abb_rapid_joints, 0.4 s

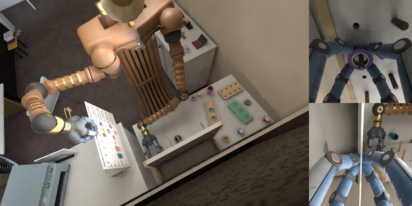R joints 96 104 -60 111 127 -106 -14, 440 -496 1351, 1 21 -98, 75 65 15, 3, tips 0 -11 178, 12 0 178, 1 12 178, -11 0 178. L joints -14 43 -88 76 -49 -89 46, 661 -297 918, 100 -7 4, 8 79 -61, 45, tips 0 31 179, 32 0 179, 0 -33 179, -33 0 179. Torso joints 354. Base. Camera 854 -187 2141, -43 7 -90, 48 86 -17
T_ROB_R: MoveAbsJ [95.7,104.0,-59.7,111.0,126.8,-105.7,-13.9], vmax, fine, tool0;
T_ROB_R: g_MoveTo 2.7;
T_ROB_R: Set_thumb [0.0,-10.5,178.3];
T_ROB_R: Set_index [12.3,0.4,178.3];
T_ROB_R: Set_middle [0.5,11.8,178.5];
T_ROB_R: Set_ring [-10.9,-0.4,178.4];
T_ROB_L: MoveAbsJ [-13.6,42.7,-88.0,76.0,-49.1,-88.9,46.5], vmax, fine, tool0;
T_ROB_L: g_MoveTo 45.3;
T_ROB_L: Set_thumb [0.0,31.4,179.3];
T_ROB_L: Set_index [32.0,-0.4,179.1];
T_ROB_L: Set_middle [-0.1,-33.5,179.5];
T_ROB_L: Set_ring [-33.0,-0.2,178.8];
Set_torso [354.1];
Set_base [0.0,0.0,0.0];

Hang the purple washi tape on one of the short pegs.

T_ROB_R: MoveAbsJ [95.7,104.1,-59.6,111.0,126.9,-105.8,-13.9], vmax, fine, tool0;
T_ROB_R: g_MoveTo 0.0;
T_ROB_R: Set_thumb [-1.0,5.6,168.2];
T_ROB_R: Set_index [-4.7,-9.7,167.3];
T_ROB_R: Set_middle [-8.5,-7.1,166.5];
T_ROB_R: Set_ring [8.9,3.8,166.1];
T_ROB_L: g_MoveTo 51.6;
T_ROB_L: Set_thumb [0.0,35.5,178.2];
T_ROB_L: Set_index [36.0,-0.3,178.1];
T_ROB_L: Set_middle [-0.1,-36.2,178.6];
T_ROB_L: Set_ring [-35.8,-0.3,178.0];
